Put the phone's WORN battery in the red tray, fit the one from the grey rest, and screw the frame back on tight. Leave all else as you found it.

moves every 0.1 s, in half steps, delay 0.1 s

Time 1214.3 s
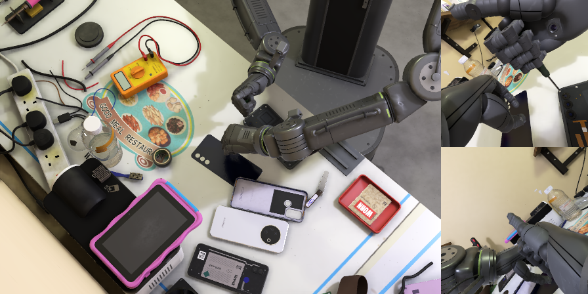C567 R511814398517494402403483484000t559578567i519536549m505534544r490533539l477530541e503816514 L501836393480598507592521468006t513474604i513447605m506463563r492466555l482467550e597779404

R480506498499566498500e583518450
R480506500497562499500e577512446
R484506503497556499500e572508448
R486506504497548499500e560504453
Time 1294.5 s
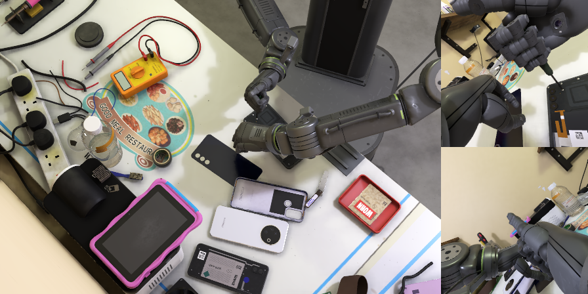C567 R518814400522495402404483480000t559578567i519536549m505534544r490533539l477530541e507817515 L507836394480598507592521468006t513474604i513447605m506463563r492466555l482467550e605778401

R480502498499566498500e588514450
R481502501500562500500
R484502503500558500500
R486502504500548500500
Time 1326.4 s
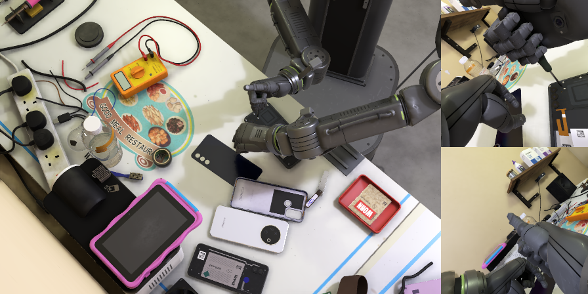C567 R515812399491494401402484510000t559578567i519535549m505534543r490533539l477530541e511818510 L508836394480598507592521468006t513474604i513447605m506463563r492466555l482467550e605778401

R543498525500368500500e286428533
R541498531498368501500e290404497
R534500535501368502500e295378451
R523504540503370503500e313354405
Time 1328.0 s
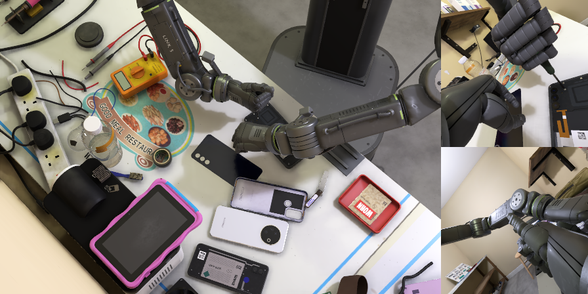C567 R526814419594494535534484407000t559578567i519535549m505534543r490533539l477530541e456776478 L507836394480598507592521468006t513474604i513447605m506463563r492466555l482467550e605778401

R503504501
hold
R504506498500508500500
R502504495500520500500
R505504491502530499500
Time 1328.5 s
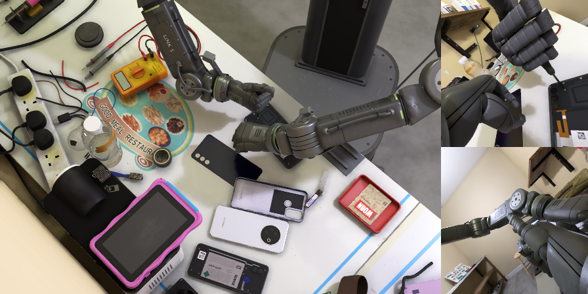C567 R527814418595495531530484406000t559578567i519536549m505534544r490533539l477530541e455776479 L507836394480598507592521468006t513474604i513447605m506463563r492466555l482467550e605778401

R506504489501538497500
R505504487501544497500
R505504487501546497500
R503504486501548497500
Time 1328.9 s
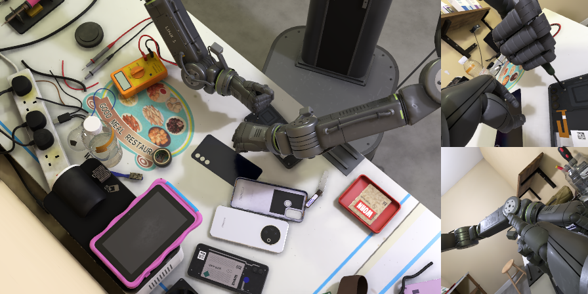C567 R528814415600495508507483402000t559578567i519536549m505534544r490533539l477530541e454779487 L507836394480598507592521468006t513474604i513447605m506463563r492466555l482467550e605778401

R503504486501548497500
R500504485501548497500
R500504485501548497500
R500504485501548497500
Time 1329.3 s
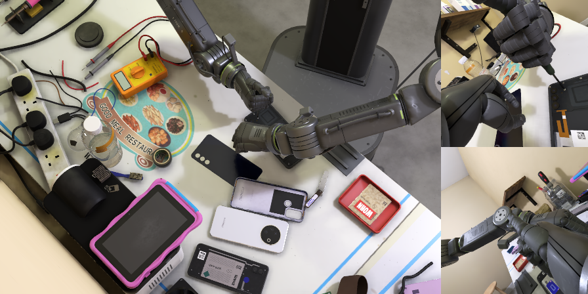C567 R528814412598495480479483404000t559578567i519536549m505534544r490533539l477530541e456785496 L507836394480598507592521468006t513474604i513447605m506463563r492466555l482467550e605778401

R498504486501548497500
R496504486499548498500e541554552
R496504486499550498500
R496504486499552498500
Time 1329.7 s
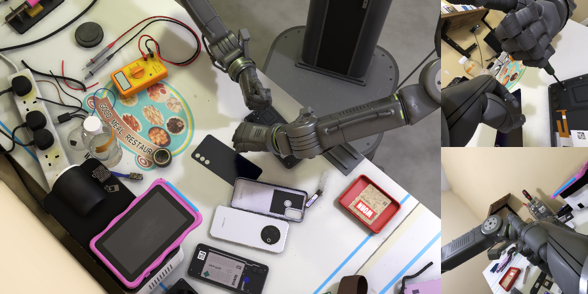C567 R527814408588495454453483413000t559578567i519536549m505534544r490533539l477530541e463793505 L507836394480598507592521468006t513474604i513447605m506463563r492466555l482467550e605778401

R494504485501552497500
R492504486501554497500
R490504487499554498500
R488504488499556498500e595556530
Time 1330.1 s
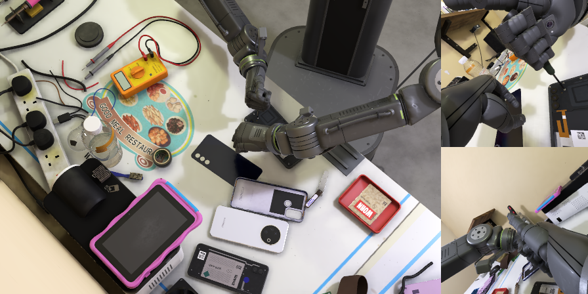C567 R525814404570495429429483431000t559578567i519536549m505534543r490533539l477530541e477804514 L507836394480598507592521468006t513474604i513447605m506463563r492466555l482467550e605778401

R486504488499556498500e595550519
R485504489501558497500e595544510
R485504491499558498500
R484504494499558498500
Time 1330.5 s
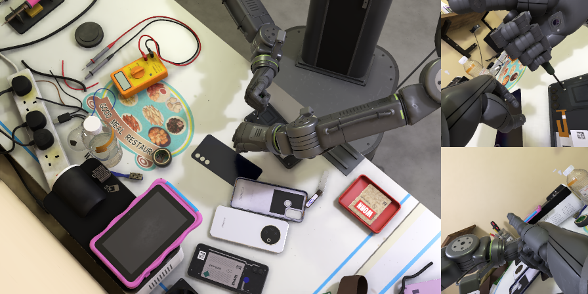C567 R522814402544495410411484458000t559578567i519536549m505534544r490533539l477530541e492812516 L507836394480598507592521468006t513474604i513447605m506463563r492466555l482467550e605778401

R484504494499556498500
R482504494499556498500
R483504496499556498500
R482504499499558498500
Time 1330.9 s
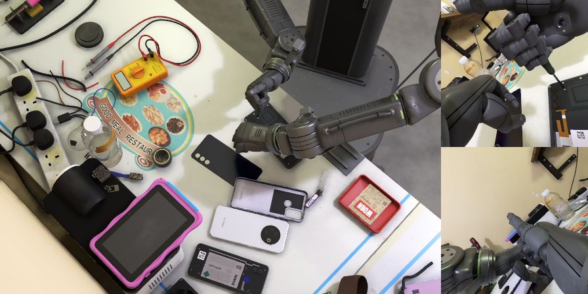C567 R518814400512495401402484489000t559578567i519536549m505534544r490533539l477530541e508817514 L508836394480598507592521468006t513474604i513447605m506463563r492466555l482467550e605778401

R482504499499556498500
R483504501499556498500
R484504503497554499500
R486504504497546499500e554500453
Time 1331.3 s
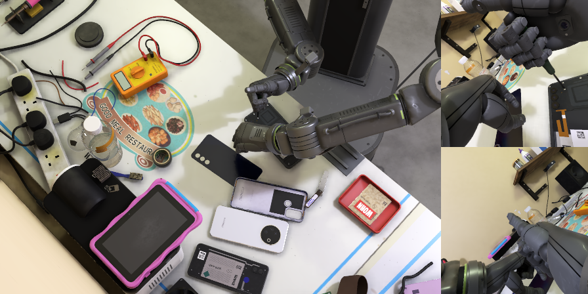C567 R514814400480495402403484520000t559578567i519536549m505534544r490533539l477530541e523818507 L508836394480598507592521468006t513474604i513447605m506463563r492466555l482467550e605778401

R489502505497538499500e530500457
R493498503499524498500
R494494502
R496490502
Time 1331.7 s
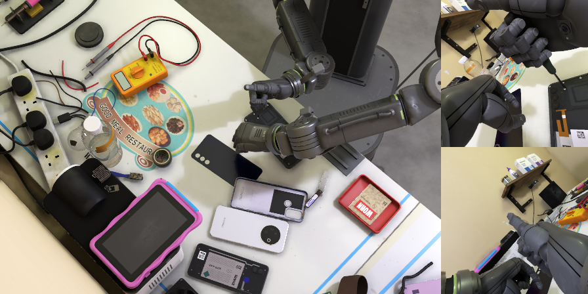C567 R512814400464496407408484536000t559578567i519535549m505534543r490533539l477530541e527818502 L507836394480598507592521468006t513474604i513447605m506463563r492466555l482467550e605778401

R498486501498502501500
hold
hold
R501498502
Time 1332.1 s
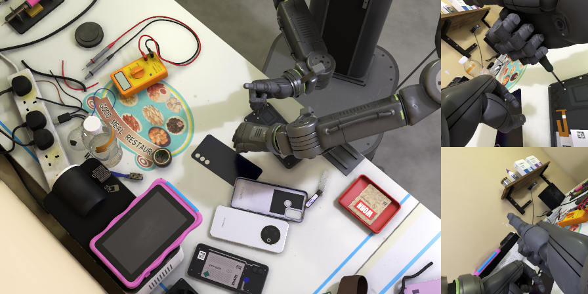C567 R511812400464495407408484537000t559578567i519535549m505534543r490533539l477530541e527818502 L508836394480598507592521468006t513474604i513447605m506463563r492466555l482467550e605778401

hold
hold
R513498501500458500500
R529496501500414500500e374496568
R541496509498382501500e314478578
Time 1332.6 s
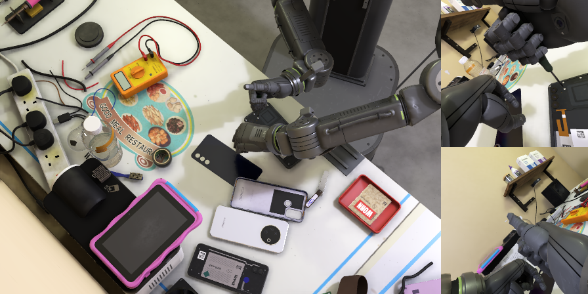C567 R514812399483495402403484518000t559578567i519535549m505534543r490533539l477530541e519819507 L508836394480598507592521468006t513474604i513447605m506463563r492466555l482467550e605778401

R544496516500372500500e291454560
R542498523500370500500e285428531
R540498529500368500500e290404495
R535500537500368500500e293376452
